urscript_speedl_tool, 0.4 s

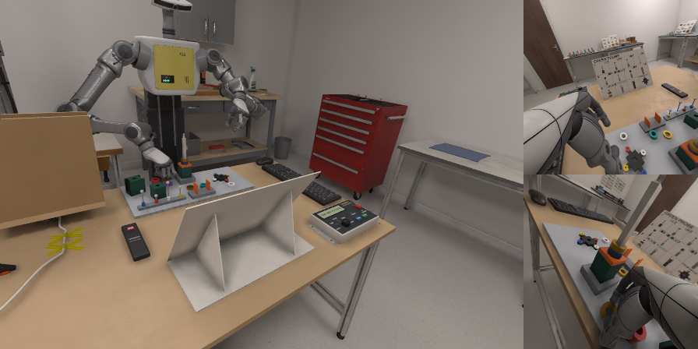R -381 533 1035, 4 99 9, 92 0 -39, 13, tips 16 29 122, 18 70 123, 7 47 75, -11 43 67. L -110 312 1153, -33 91 -25, -60 0 80, 22, tips 15 -24 122, 17 -77 123, 7 -47 80, -11 -43 71. Base. Camera 557, 4 42 91, 100 -10 0

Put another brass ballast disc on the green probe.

speedl(in_tool([0.027, 0.016, -0.137, -0.01, 0.00, 0.09]), a=5) # right
rq_move(255) # right
set_thumb([0.000, 0.003, 0.000]) # right
set_index([0.000, 0.000, 0.000]) # right
set_middle([0.000, 0.000, -0.007]) # right
set_ring([0.000, 0.003, -0.009]) # right
speedl(in_tool([0.000, 0.000, 0.000, 0.00, 0.00, 0.00]), a=5) # left
rq_move(200) # left
set_thumb([0.000, 0.000, 0.000]) # left
set_index([0.000, 0.000, 0.000]) # left
set_middle([0.000, 0.000, 0.000]) # left
set_ring([0.000, 0.000, 0.000]) # left
set_base([0.000, 0.000, 0.000])
